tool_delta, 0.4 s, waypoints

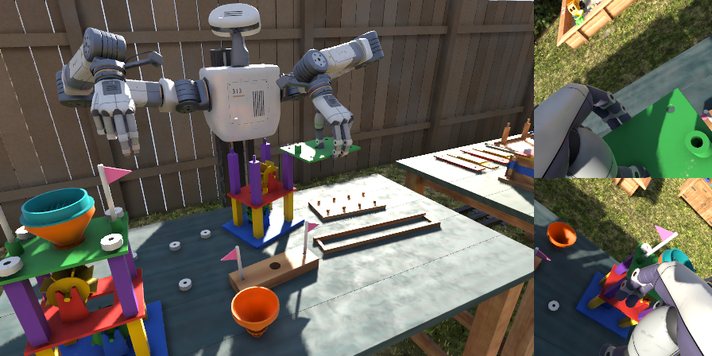R -301 187 636, -1 100 0, 39 0 -92, 53, tips 15 13 124, 24 80 125, 6 81 126, -10 40 66, -21 39 60. L 152 251 750, 0 100 -1, -51 1 86, 47, tips 14 -15 124, 24 -77 126, 6 -77 125, -10 -42 56, -22 -42 51. Base. Camera 529, -1 40 92, 100 4 0

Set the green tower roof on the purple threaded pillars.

R500500500500500500501t500500500i500501500m500501500r500500500l500500500 L586609457500500475486t502474494i499514498m500513497r500500500l501500500 B500500500
